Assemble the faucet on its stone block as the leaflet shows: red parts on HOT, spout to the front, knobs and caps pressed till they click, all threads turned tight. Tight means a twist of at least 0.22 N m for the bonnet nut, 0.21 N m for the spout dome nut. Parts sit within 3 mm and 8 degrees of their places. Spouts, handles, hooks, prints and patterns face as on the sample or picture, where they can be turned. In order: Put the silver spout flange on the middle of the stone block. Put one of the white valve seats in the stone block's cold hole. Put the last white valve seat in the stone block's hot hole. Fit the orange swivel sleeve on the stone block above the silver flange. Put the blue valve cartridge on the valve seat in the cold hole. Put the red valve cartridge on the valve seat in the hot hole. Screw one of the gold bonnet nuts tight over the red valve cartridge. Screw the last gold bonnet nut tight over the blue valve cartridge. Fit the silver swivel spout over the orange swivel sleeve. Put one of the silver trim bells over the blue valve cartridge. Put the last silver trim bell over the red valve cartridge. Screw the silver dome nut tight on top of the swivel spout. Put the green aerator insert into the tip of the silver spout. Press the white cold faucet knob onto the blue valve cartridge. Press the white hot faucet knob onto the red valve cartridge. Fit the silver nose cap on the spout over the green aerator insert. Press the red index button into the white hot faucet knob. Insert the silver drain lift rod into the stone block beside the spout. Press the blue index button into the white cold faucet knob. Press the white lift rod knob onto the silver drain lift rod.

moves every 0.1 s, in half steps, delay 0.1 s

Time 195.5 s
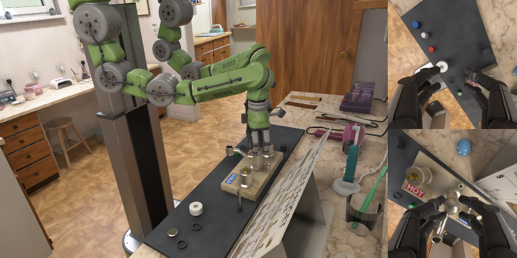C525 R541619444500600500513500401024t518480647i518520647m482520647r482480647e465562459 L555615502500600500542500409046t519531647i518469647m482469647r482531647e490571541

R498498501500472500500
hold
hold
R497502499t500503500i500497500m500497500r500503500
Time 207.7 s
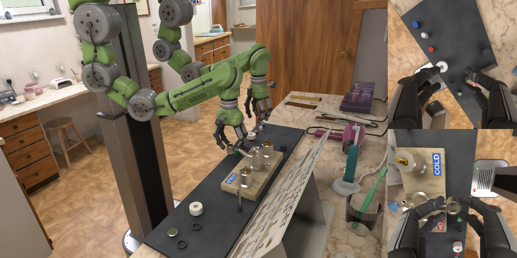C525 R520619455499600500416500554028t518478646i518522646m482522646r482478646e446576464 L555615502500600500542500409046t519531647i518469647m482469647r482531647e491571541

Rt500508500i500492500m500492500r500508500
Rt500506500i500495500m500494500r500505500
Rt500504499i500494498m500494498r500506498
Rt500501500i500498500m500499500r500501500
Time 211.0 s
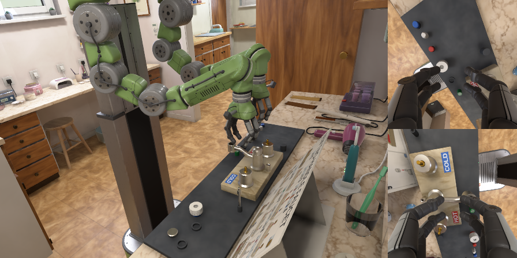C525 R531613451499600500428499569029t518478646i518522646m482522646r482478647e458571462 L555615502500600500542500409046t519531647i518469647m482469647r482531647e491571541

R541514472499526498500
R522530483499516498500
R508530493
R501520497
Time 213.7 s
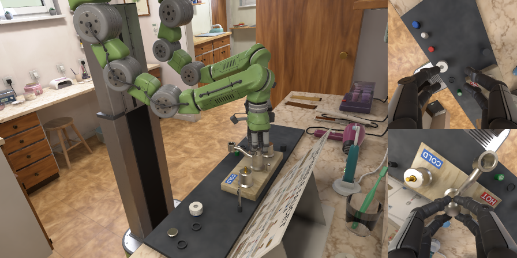C525 R541620444500600500503500600002t519491645i518509646m482511645r482492646e467572458 L555615502500600500542500409046t519531647i518469647m482469647r482531647e490571541

R497494499500546500500
R497494499500546500500
R497494499500546500500t499507496i500486493m500487494r500514493
R497494499499546498500t499508496i500485493m500486494r500515493
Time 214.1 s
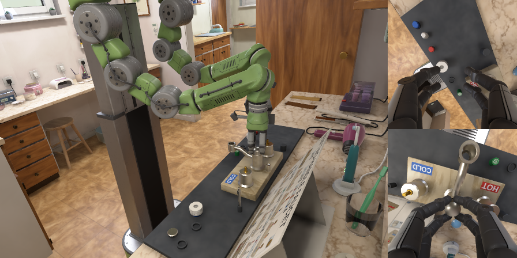C525 R541620444499600500535500594002t519492645i518509646m482511645r482492646e467573458 L555615502500600500542500409046t519531647i518469647m482469647r482531647e490571541

R497494499499546498500i500484492m500485493r500516492
R498494501500544500500t499511495i500482491m500482492r500518491
R497494499502544499500i500481491m500481491r500519491
R497494499502546499500t499511495
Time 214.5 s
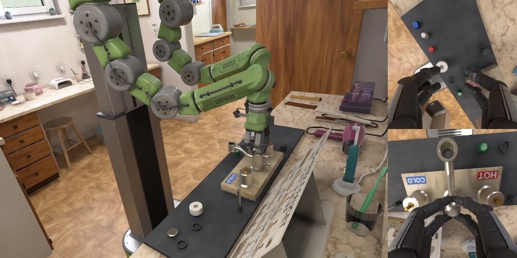C525 R541620444499600500563500577000t519493645i518508645m482510645r482492645e467573458 L555615502500600500542500409046t519531647i518469647m482469647r482531647e490571541

R497494499500546500500i500481491
R497494499500546500500
R497494499499546498500
R497494499499544498500
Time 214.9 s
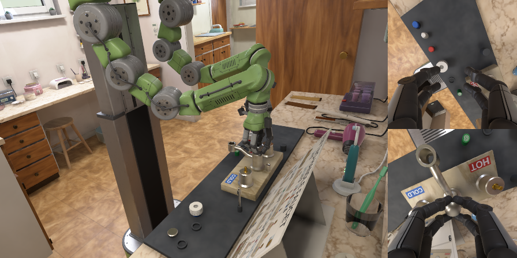C525 R541620444499600501585500552000t519493645i518508645m482509645r482493645e467574458 L555615502500600500542500409046t519531647i518469647m482469647r482531647e490571541

R497494499500542500500
R497494499500536500500
R497494499500522500500
hold
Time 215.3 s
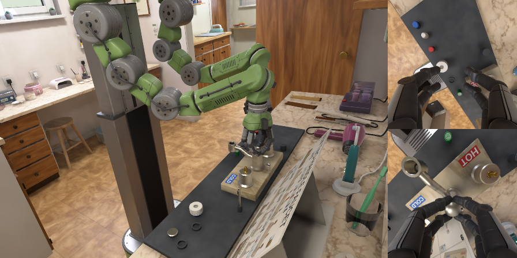C525 R541620444500600500596500527000t519493645i518508645m482509645r482493645e467575458 L555615502500600500542500409046t519531647i518469647m482469647r482531647e490571541

hold
R497494499499512498500
R497494499499524498500
R497494499500532500500
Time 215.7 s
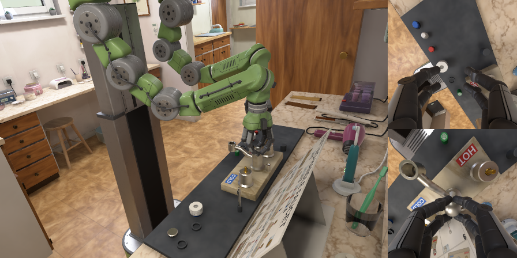C525 R541620444500600500598500520000t519493645i518508645m482509645r482493646e467575458 L555615502500600500542500409046t519531647i518469647m482469647r482531647e490571541

R497494499500534500500
R497494499500536500500
R497494499499536498500
R497494499499534498500
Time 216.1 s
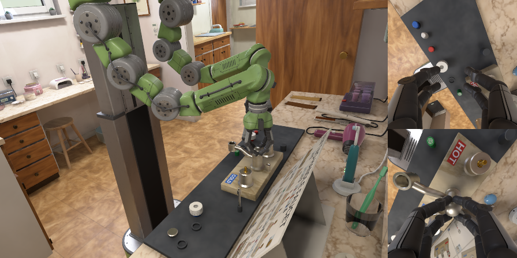C525 R541620444499600500600501499000t519493645i518508645m482509645r482493646e467575458 L555615502500600500542500409046t519531647i518469647m482469647r482531647e490571541

R497492499500530500500
R497492499502520499500
hold
R497494499499502498500
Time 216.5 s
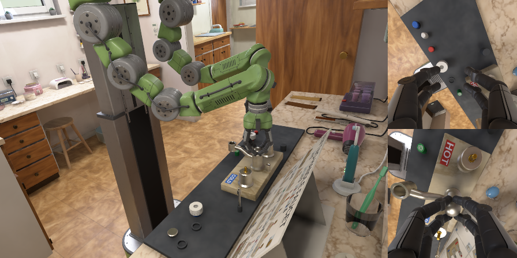C525 R541620444500600501598500479000t519493645i518507645m482509645r482493645e467575458 L555615502500600500542500409046t519531647i518469647m482469647r482531647e490571541

hold
hold
Rt499509496i500486493m500486494r500515493 Lt500498500i500503500m500503500r500497500
Rt500503499i500495498m500495498r500505498 Lt500496499i500506499m500506499r500494499
R497496499t500499500i500501500m500501500r500499500 Lt500498500i500502500m500502500r500498500
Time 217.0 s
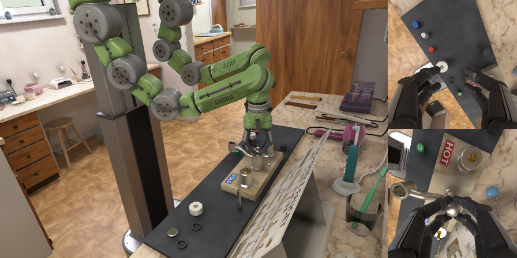C525 R541620444500600500598500480000t519493645i518508645m482509645r482493646e467575458 L555615502500600500542500409045t519530647i518469647m482469647r482531647e490571541

Rt500499500i500501500m500501500r500499500
Rt500498500i500502500m500502500r500499500 Lm500499500r500501500
R497494499t500498500i500503500r500498500 L495498499
R497484499t499494500i500507500m500506499r500492500 L490504494500498500500
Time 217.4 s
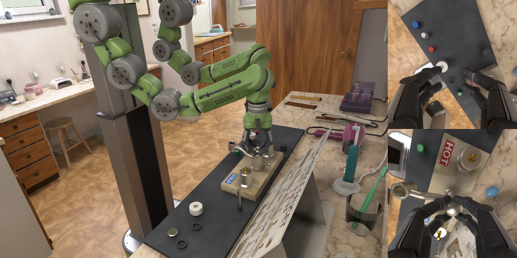C525 R541620444500600500598500479002t520491645i518509646m482512646r482491646e467575458 L555615502500600500542500409040t519528647i518472647m482472647r482528647e490571541

R496470498t499486500i500515500m500513499r500484500 L480510486
R489448493t498478500i500522500m500520500r500477499 L465520474500494500500
R475438484t499480500i500520500m500517501r500480500 L449530463500492500500
R451452466t500490500i500511500m500509501r500489500 L438538452500490500500
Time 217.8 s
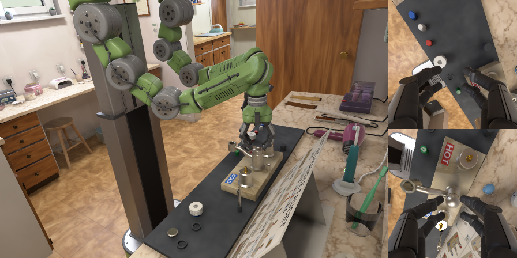C525 R540613443501600500598499479038t518472646i518527646m482527646r482473646e468574458 L550618498500600500545500411041t519528647i518472647m482472646r482528647e489572541

R429478448i500503500r500497500 L433542446500490500500
R417504439 L430542446500488500500
R413516437t500501500 L431542447498488501500
R413522437t500501500 L435542450498490501500
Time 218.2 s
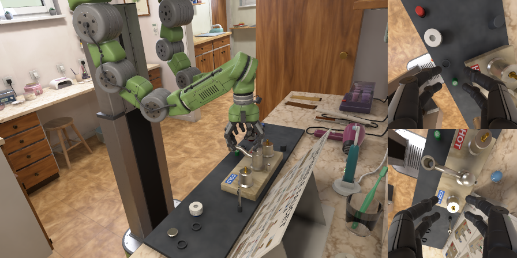C525 R526609433501600500598499479051t519466646i518533646m482533647r482466646e459574455 L536627488500600501552501414041t519528647i518472647m482472646r482528647e484577542

R416522437t500501500 L441538453498490501500
R419524438t500500501 L455528466
R419524438 L472516479497496499500
R417522439 L486508492
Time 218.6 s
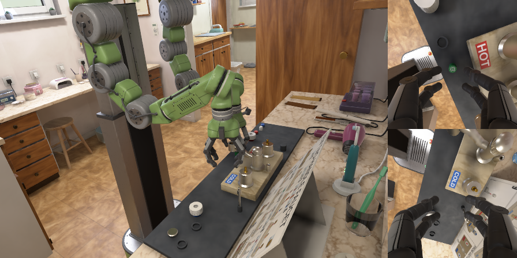C525 R509614419501600501598499479050t519467646i518533646m482533647r482466646e447578454 L526634479500600501556501417041t519528647i518472647m482471646r482528647e483580542

R417522439
R418528441
R424536444
R440554456 L498498501
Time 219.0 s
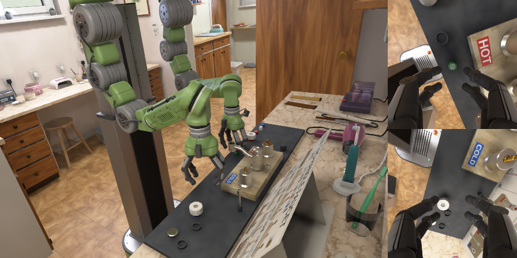C525 R492619406501600501598499479050t519467647i518533646m482533647r482466646e438581454 L525635478500600500557500418041t519528647i518472647m482471646r482528647e482581542

R457566469
R478558485
R494540497
R498518501
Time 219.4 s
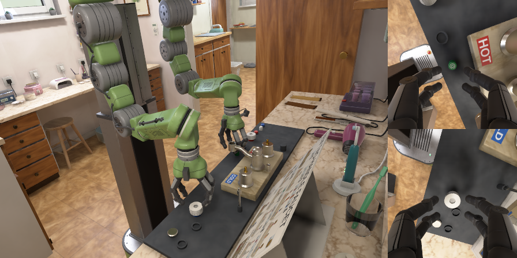C525 R485631400500600501598500479050t519467647i518533646m482533647r482467646e433585455 L525635478500600500557500418041t519528647i518472647m482471646r482528647e482581542

R499504503
hold
hold
hold
hold
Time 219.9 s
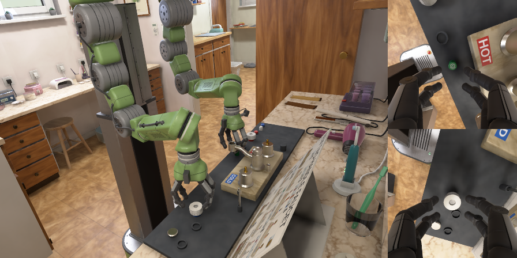C525 R485633400500600500598500479050t519467647i518533646m482533647r482467646e433586455 L525635478500600500557500418041t519528647i518472647m482471646r482528647e482581542

L501500502
R499498503
L499500503
hold
R499500503
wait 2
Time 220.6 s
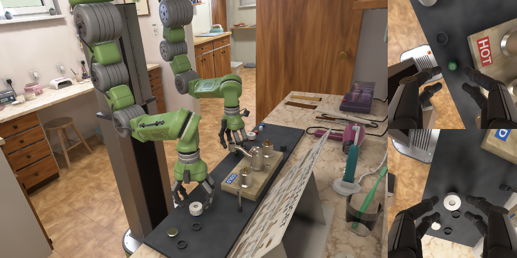C525 R485633401500600500598500479050t519467647i518533646m482533647r482467646e433586455 L525635478500600500557500418041t519528647i518472647m482471646r482528647e482581542

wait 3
Re502510496 L498506501t500495500i500505500m500505500r500495500e502512496
L498516501
L498524501t500495500i500505500r500495500
L500526500t500497499i500504499m500503499r500496499
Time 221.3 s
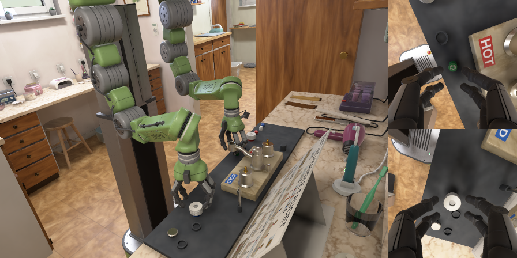C525 R485633401500600500598500479050t519467647i518533646m482533647r482467646e433588455 L525637478500600500557500418034t519524647i518475647m482475646r482525647e482583542

L499524503t500493498i500510497m500510497r500490497
L499518503t499500500i500501500m500501500r500499500
L498508501i500498501r500502501
hold
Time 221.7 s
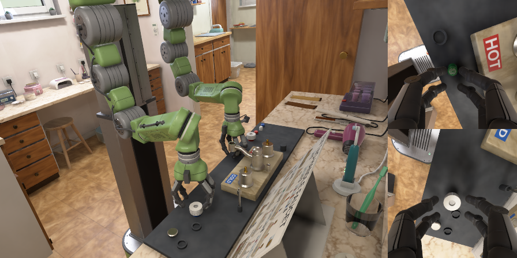C525 R485633401500600500598500479050t519467647i518533646m482533647r482467646e433587455 L525642478500600500557500418023t518520646i518481646m482480645r482519645e482584542

L499500503
hold
Lt500498500i500503500m500502500r500498500
Lt500492500i500508500m500507500r500492500
L500500500t500488500i500512500m500511500r500489500
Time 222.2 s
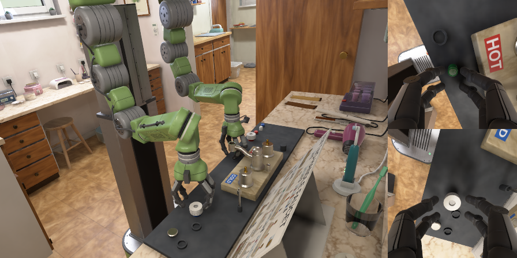C525 R485633401500600500598500479050t519467647i518533646m482533647r482467646e433587455 L525642478500600500557500418026t518521646i518479647m482479646r482521646e482584543

Lt500497500i500502500m500502500r500498500
L498500501t501496498i500508497m500506498r500494497
Lt501491495i500518492m500513494r500487494
Lt500485493i500524489m500520491r500480491
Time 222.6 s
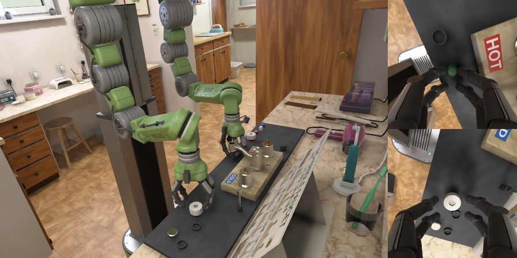C525 R485633401500600500598500479050t519467647i518533646m482533647r482467646e433587455 L525642478500600500557500418016t518516646i518484647m482486645r482513645e482584542

Li500522490m500515493r500485493
Lt500484494i500523490m500512495r500488495
hold
hold
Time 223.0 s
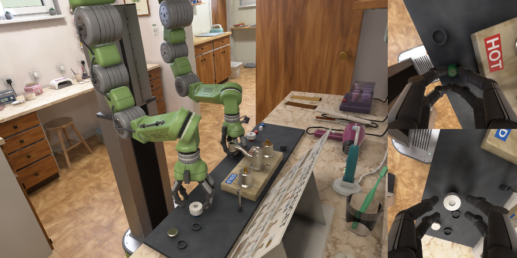C525 R485633401500600500598500479050t519467647i518533646m482533647r482467646e433587455 L525642478500600500557500418014t518515646i518485646m482494642r482505642e482584542

L499488503
L498472501500498500500
L500446500500494500500
L500424496500486500500
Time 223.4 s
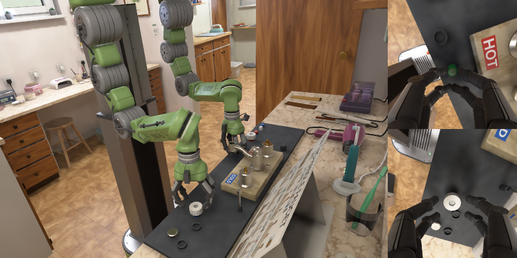C525 R485633401500600500598500479050t519467647i518533646m482533647r482467646e433587455 L525638478500600500558500418014t519514646i518485646m482494643r482505643e482584542

L499414487500466500500
L499418478501444502500
L499432473501430502500
L499448470501426502500
